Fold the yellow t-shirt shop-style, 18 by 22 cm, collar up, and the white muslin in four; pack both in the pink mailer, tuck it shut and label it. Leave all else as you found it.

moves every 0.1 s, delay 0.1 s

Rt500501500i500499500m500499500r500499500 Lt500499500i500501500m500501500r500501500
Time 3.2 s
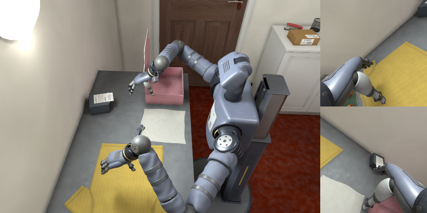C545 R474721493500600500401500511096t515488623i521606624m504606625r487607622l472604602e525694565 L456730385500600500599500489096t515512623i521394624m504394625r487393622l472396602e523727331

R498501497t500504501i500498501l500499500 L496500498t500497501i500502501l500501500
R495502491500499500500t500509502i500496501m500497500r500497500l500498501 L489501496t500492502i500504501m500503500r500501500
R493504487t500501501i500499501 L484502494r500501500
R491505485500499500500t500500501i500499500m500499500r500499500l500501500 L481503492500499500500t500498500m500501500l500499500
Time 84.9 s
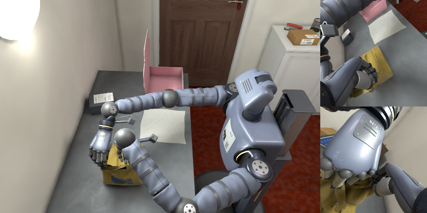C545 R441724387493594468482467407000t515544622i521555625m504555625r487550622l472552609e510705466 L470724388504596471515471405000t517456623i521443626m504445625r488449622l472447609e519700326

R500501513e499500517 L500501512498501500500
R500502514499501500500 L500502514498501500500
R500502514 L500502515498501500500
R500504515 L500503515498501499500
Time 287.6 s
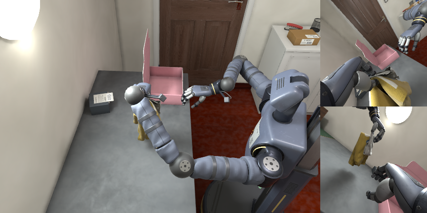C545 R538725479449586495415449492042t515518625i521576625m504576625r488576622l473578609e618712553 L485693452503597524485524404002t515467625i521450625m504450626r487453622l472451609e519697368

R513494528500503498500t500501500 L526494517496504501500
R512494528500503498500t500500499 L526495517496504500500
R512495528500503498500t500499500 L526496516496503500500e502492509
R512495528500503498500t500499500 L525496516497503501500e502491508
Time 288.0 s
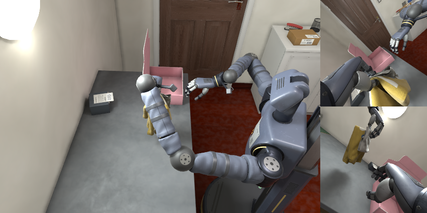C545 R543723491452587497413451496041t515519624i521575625m504575625r488576622l473578609e634710557 L497691459504598517480518404002t515467625i521450625m504450626r487453622l472451609e520694373

R512495527500503498500t500501500r500499500 L525496516497504501500
R511495526500503498500t500501500i500499500m500499500 L525497515497504500500
R511496526500503498500 L524497515498504501500
R511496525500503498500 L523497514498504501500
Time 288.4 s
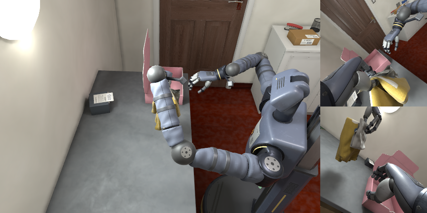C545 R548721503454589499411454500041t515519624i521575625m504575625r488575622l473578609e648709557 L508690466503599513474513404002t515467625i521450625m504450626r487453622l472451609e521691378

R510496525500503498500 L523498514498503500500
R509497524500503498500 L522498513498503500500
R509498523500503498500 L521499513498504501500
R509498522500503499500 L521499513499503500500
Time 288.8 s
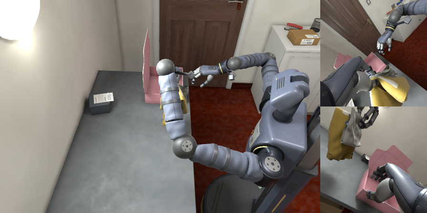C545 R552719514457590501410457504040t515519624i521574625m504575625r488575622l473578609e659709556 L518689472503600510469510405002t515467625i521450625m504450626r487453622l472451609e522689383

R508497520500502499500 L519499511499503500500
R505498512 L511499506
hold
L500500499
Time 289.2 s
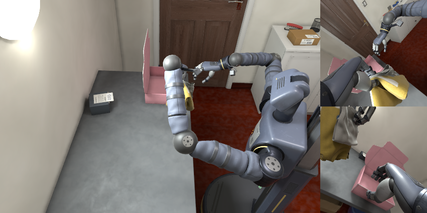C545 R555719521458591502410458506040t515519624i521574625m504575625r488575622l473578609e666709555 L524689476503600508466508406002t515467625i521450625m504450626r487453622l472451609e523688388

L500500499
hold
hold
hold
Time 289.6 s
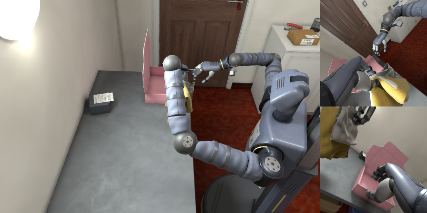C545 R555719521458591502410458506040t515519624i521574625m504575625r488575622l473578609e666709555 L524689476503600508466509406002t515467625i521450625m504450626r487453622l472451609e523688388

hold
hold
B500500494
B500500480
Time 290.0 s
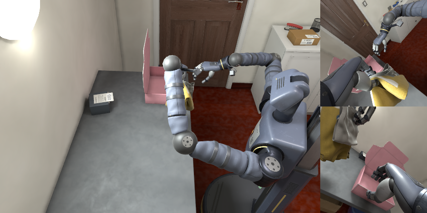C545 R555719521458591502410458506040t515519624i521574625m504575625r488575622l473578609e666709555 L524689476503600508466509406002t515467625i521450625m504450626r487453622l472451609e523689388

R501500501 L501499501 B500500461
R502500502500501500500 B500500447
B500500438
R502500500 L501500501 B500500436
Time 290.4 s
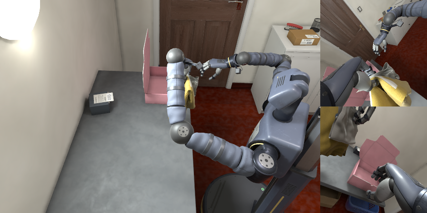C545 R569719531459591508411458518040t515519624i521574625m504575625r488575622l473578609e680709551 L533689490504600508454509411002t515467625i521450625m504450626r487453622l472451609e520688400

B500500439
B500500448
B500500462
R498500499 B500500479
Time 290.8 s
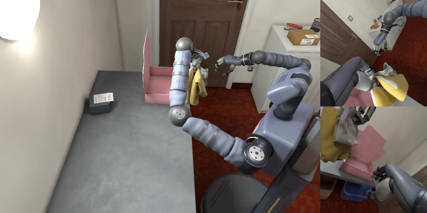C545 R591719541461591515416458533040t515519624i521574625m504575625r488575622l473578609e704709541 L547689508505600507440509421002t515467625i521450625m504450626r487453622l472451609e520688422

hold
L498499498
B500500500
B500500498
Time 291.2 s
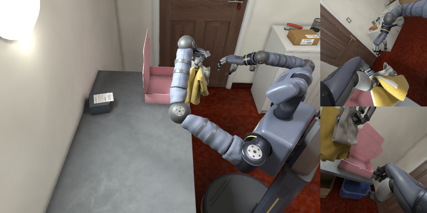C545 R593719542461591516416458535040t515519624i521574625m504575625r488575622l473578609e709709538 L549689509505600507438509422002t515467625i521450625m504450626r487453622l472451609e520688426

L501500500 B500500496
B500500494
B500500493
B500500492
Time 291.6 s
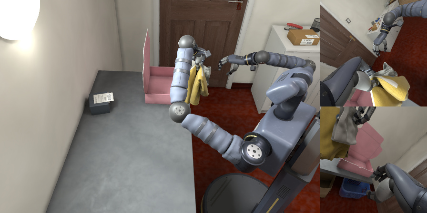C545 R595719543461591517417458536040t515519624i521574625m504575625r488575622l473578609e710709538 L550689511505600507437509423002t515467625i521450625m504450626r487453622l472451609e520688427

B500500492
B500500491
B500500490
B500500489
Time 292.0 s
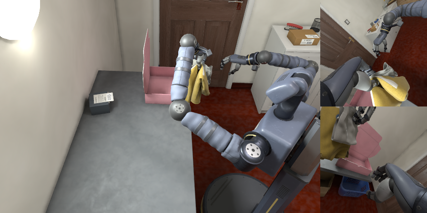C545 R598719544462591518418458538040t515519624i521574625m504575625r488575622l473578609e713709536 L553689513506600507435509425002t515467625i521450625m504450626r487453622l472451609e520689430

B500500489
B500500488
B500500487
B500500486
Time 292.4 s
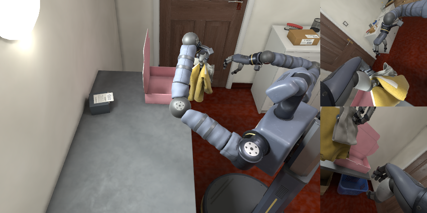C545 R602719545462591519419458541040t515519624i521574625m504575625r488575622l473578609e717709533 L556689516506600506432509427002t515467625i521450625m504450626r487453622l472451609e521689434

B500500486
B500500485
B500500484
B500500484
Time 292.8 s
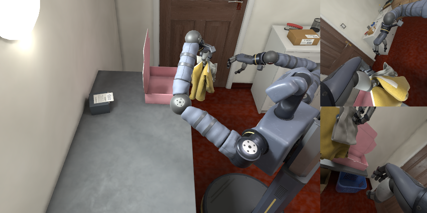C545 R608719547463591521421458545040t515519624i521574625m504575625r488575622l473578609e722709530 L561689519506600506429509430002t515467625i521450625m504450626r487453622l472451609e522688439

B500500484
B500500483
B500500483
B500500483
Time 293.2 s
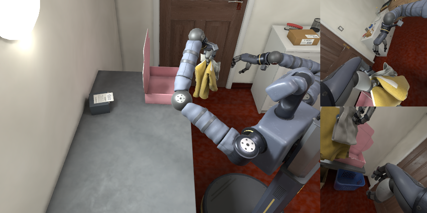C545 R615719548464591522424458549040t515519624i521574625m504575625r488575622l473578609e728709525 L566689523506600506425509434002t516467625i521450625m504450626r487453622l472451609e523688445

B500500483
B500500482
B500500482
B500500482
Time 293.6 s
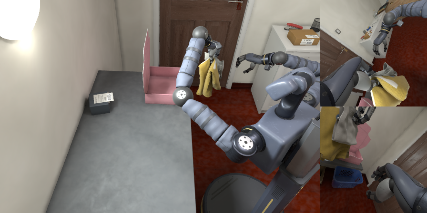C545 R622719549466591524426458553040t515519624i521574625m504575625r488575622l473578609e733709520 L572689527507600505422509438002t516467625i521450625m504450626r487453622l472451609e525688451

B500500482
B500500482
B500500482
B500500483
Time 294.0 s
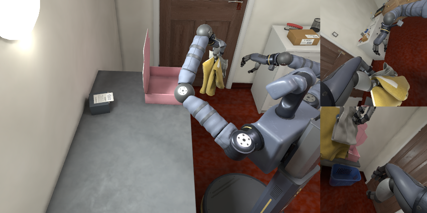C545 R630719550467591526429458557040t515519624i521574625m504575625r488575622l473578609e739709515 L578689530507600505419509442002t516467625i521450625m504450626r487453622l472451609e527688458

B500500483
B500500483
B500500484
B500500484
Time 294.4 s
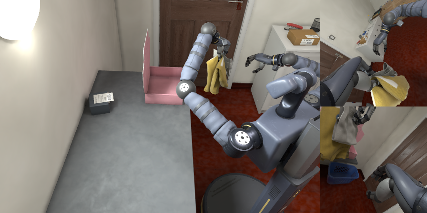C545 R637719550469591528432458561040t515519624i521574625m504575625r488575622l473578609e744709510 L584689533507600505416509447002t516467625i521450625m504450626r487453622l472451609e529688464

B500500485
B500500485
B500500486
B500500486
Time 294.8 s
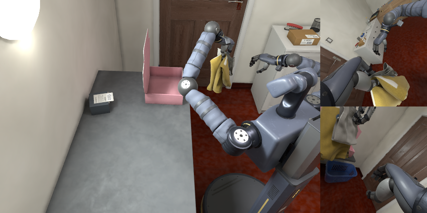C545 R643719550470591529435458564040t515519624i521574625m504575625r488575622l473578609e748709505 L590689536507600504413509451002t516467625i521450625m504450626r487453622l472451609e531688469

B500500487
B500500488
B500500489
B500500489
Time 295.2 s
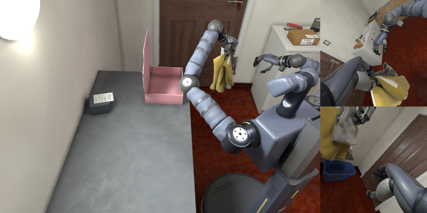C545 R648719550471591530438458566040t515519624i521574625m504575625r488575622l473578609e752709500 L595689538508600504412509454002t516467625i521450625m504450626r487453622l472451609e534688473

B500500490
B500500491
B500500492
B500500493
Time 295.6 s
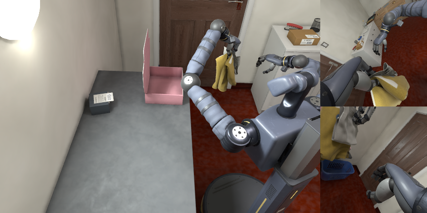C545 R652719550472591531440458568040t515519624i521574625m504575625r488575622l473578609e754709497 L598689539508600504410509457002t516467625i521450625m504450626r487453622l472451609e535688476

B500500494
B500500495
B500500496
B500500497
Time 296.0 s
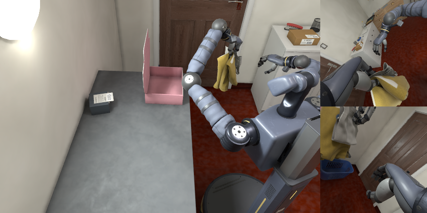C545 R654719549472591532441458569040t515519624i521574625m504575625r488575622l473578609e756709494 L600689540508600504410509458002t516467625i521450625m504450626r487453622l472451609e537688478

hold
B500500499
B500500494
B500500483
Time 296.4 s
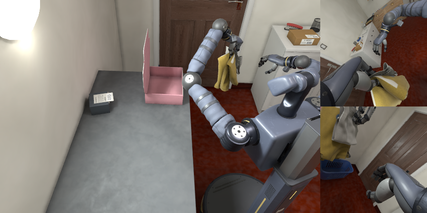C545 R655719549473591532441458569040t515519624i521574625m504575625r488575622l473578609e756709494 L601689540508600504409509459002t516467625i521450625m504450626r487453622l472451609e537688479

B500500468
B500500453
R502500500 L503499500 B500500442
B500500434
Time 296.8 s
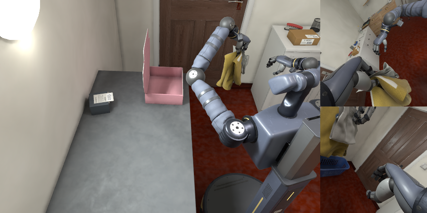C545 R670719547477591535449458575040t515519624i521574625m504575625r488575622l473578609e763709483 L615689543508600503405509469002t516467625i521450625m504450626r487453622l472451609e543689487

R501499499 B500500430
B500500430
B500500434
R500500500 B500500441
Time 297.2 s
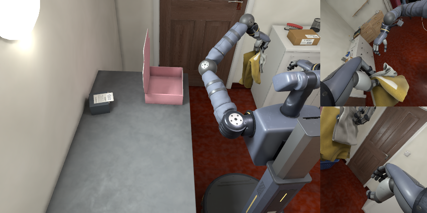C545 R697719537484591539466458584040t515519624i521574625m504575625r488575622l473578609e774709455 L643689545509600501401509490002t516467625i521450625m504450626r487453622l472451609e560688506

B500500451
R499500500 B500500463
L498500500 B500500478
R498500501 B501500492
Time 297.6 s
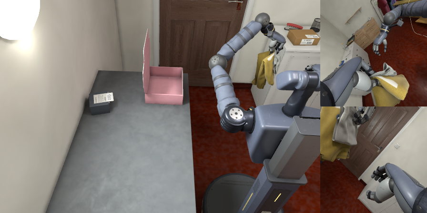C545 R713719528490591541478458588040t515519624i521574625m504575625r488575622l473578609e778709434 L661689543508600500400508504002t516467625i521450625m504450626r487453622l472451609e575688517

R497500501 L497500501 B509500500
R498500501 L498500501 B521500501
B535500501
B546500501
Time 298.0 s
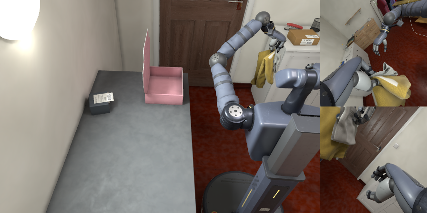C545 R713718533490591541479458588040t515519624i521574625m504575625r488575622l473578609e779709436 L661688548509600500400509504002t516467625i521450625m504450626r487453622l472451609e576688522

B554500500
B559500500
B561500500
B561500500
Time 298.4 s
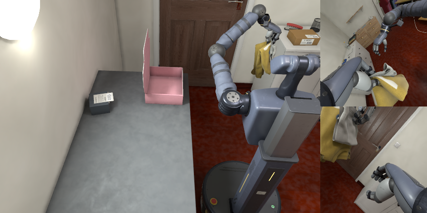C545 R715719558490591541479458588040t515519624i521574625m504575625r488575622l473578609e781709459 L663689574509600500400509504002t516467625i521450625m504450626r487453622l472451609e578689545

B557500500
B550500500
B541500500
B530500500
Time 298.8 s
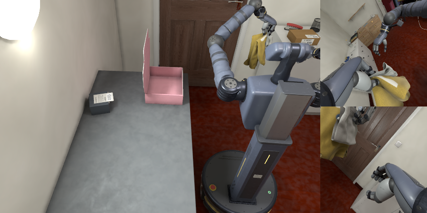C545 R717719582490591540479458588040t515519624i521574625m504575625r488575622l473578609e783709484 L665689598509600499400509504002t516467625i521450625m504450626r487453622l472451609e580689569

B516500500
hold
B500500500
hold
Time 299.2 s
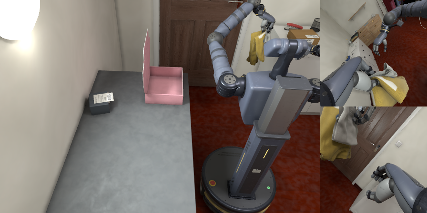C545 R718719588490591541479458588040t515519624i521574625m504575625r488575622l473578609e784709493 L666689604509600500400509504002t516467625i521450625m504450626r487453622l472451609e581689578

B502500500
B503500500
B504500500
B504500500
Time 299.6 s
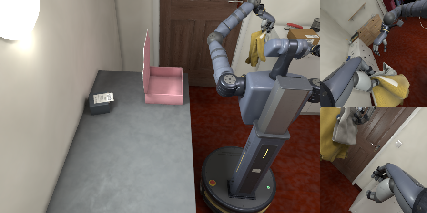C545 R718719589490591541479458588040t515519624i521574625m504575625r488575622l473578609e784709493 L666689605509600500400509504002t516467625i521450625m504450626r487453622l472451609e581688578

B504500500
B504500500
B505500500
B506500500
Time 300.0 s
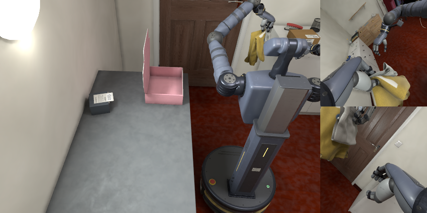C545 R718719591490591541479458588040t515519624i521574625m504575625r488575622l473578609e784709495 L666689606509600500400509504002t516467625i521450625m504450626r487453622l472451609e581689580

B507500500
B507500500
B507500500
B508500500
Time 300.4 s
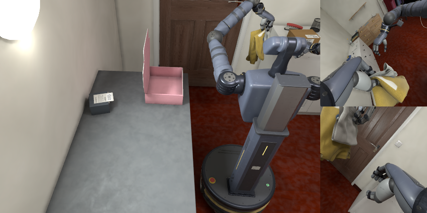C545 R718719594490591541479458588040t515519624i521574625m504575625r488575622l473578609e784709498 L666689609509600500400509504002t516467625i521450625m504450626r487453622l472451609e581689583

B509500500
B509500500
B509500500
B509500500
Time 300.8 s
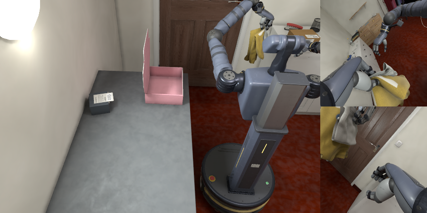C545 R719719597490591541479458588040t515519624i521574625m504575625r488575622l473578609e784709501 L666689613509600500400509504002t516467625i521450625m504450626r487453622l472451609e582689587

B509500500
B510500500
B510500500
B511500500
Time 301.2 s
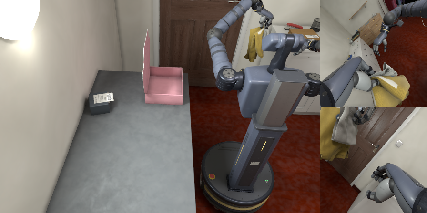C545 R719719601490591541479458588040t515519624i521574625m504575625r488575622l473578609e785709506 L667689617509600500400509504002t516467625i521450625m504450626r487453622l472451609e582689591

B511500500
B511500500
B510500500
B511500500
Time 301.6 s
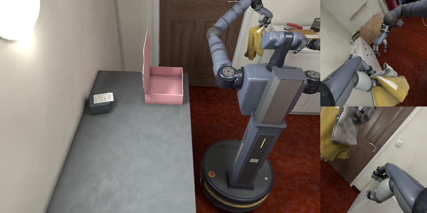C545 R719719606490591541479458588040t515519624i521574625m504575625r488575622l473578609e785709510 L667689622509600500400509504002t516467625i521450625m504450626r487453622l472451609e582689596

B511500500
B511500500
B511500500
B511500500
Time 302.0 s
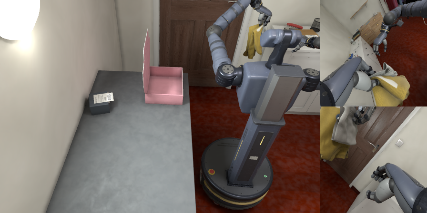C545 R720719611490591541479458588040t515519624i521574625m504575625r488575622l473578609e786709515 L667689627509600500400509504002t516467625i521450625m504450626r487453622l472451609e583689600

B510500500
B510500500
B510500500
B510500500
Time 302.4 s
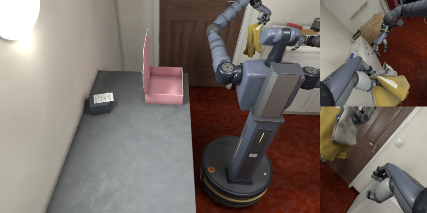C545 R720719616490591541479458588040t515519624i521574625m504575625r488575622l473578609e786709520 L668689631509600500400509504002t516467625i521450625m504450626r487453622l472451609e583689605

B510500501
B510500501
B509500500
B509500500
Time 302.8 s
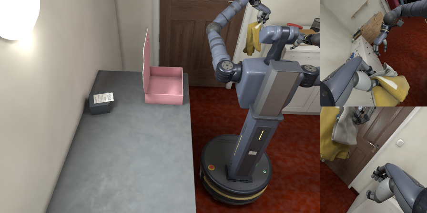C545 R720719620490591541479458588040t515519624i521574625m504575625r488575622l473578609e786709524 L668689636509600500400509504002t516467625i521450625m504450626r487453622l472451609e583689609

B508500500
B508500500
B507500500
B507500500
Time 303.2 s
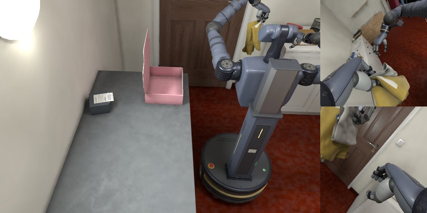C545 R721719624490591541479458588040t515519624i521574625m504575625r488575622l473578609e787709528 L668689639509600500400509504002t516467625i521450625m504450626r487453622l472451609e584689613

B507500500
B506500500
B505500500
B505500500
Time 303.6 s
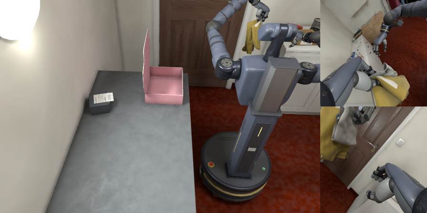C545 R721719627490591541479458588040t515519624i521574625m504575625r488575622l473578609e787709531 L669689642509600500400509504002t516467625i521450625m504450626r487453622l472451609e584689616

B505500500
B504500500
B503500500
B502500500
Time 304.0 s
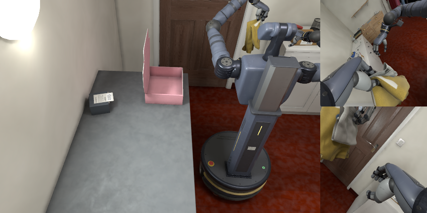C545 R721719628490591541479458588040t515519624i521574625m504575625r488575622l473578609e787709533 L669689644509600500400509504002t516467625i521450625m504450626r487453622l472451609e584689618

B502500500
hold
hold
hold
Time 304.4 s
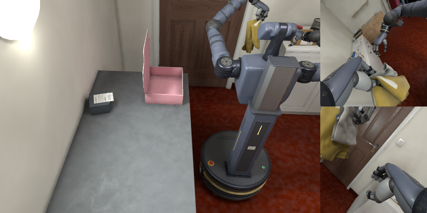C545 R721719629490591541479458588040t515519624i521574625m504575625r488575622l473578609e787709534 L669689645509600500400509504002t516467625i521450625m504450626r487453622l472451609e584689619

B501500500
B503500500
B505500500
B506500500
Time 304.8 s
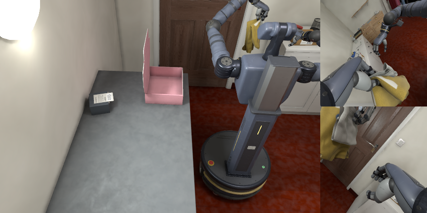C545 R721719630490591541479458588040t515519624i521574625m504575625r488575622l473578609e787709534 L669689645509600500400509504002t516467625i521450625m504450626r487453622l472451609e584689619

B506500500
B507500500
B508500500
B509500500
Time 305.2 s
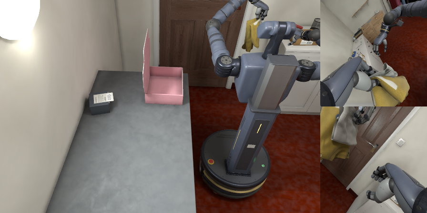C545 R722719633490591541479458588040t515519624i521574625m504575625r488575622l473578609e787709537 L669689648509600500400509504002t516467625i521450625m504450626r487453622l472451609e585689622

B510500500
B510500500
B510500500
B510500500
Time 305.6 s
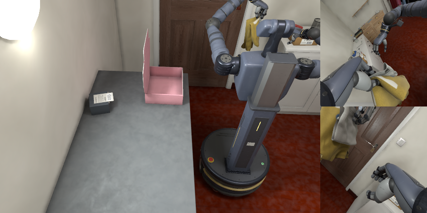C545 R722719637490591541479458588040t515519624i521574625m504575625r488575622l473578609e788709541 L669689653509600500400509504002t516467625i521450625m504450626r487453622l472451609e585689626

B511500500
B510500500
B509500500
B508500500
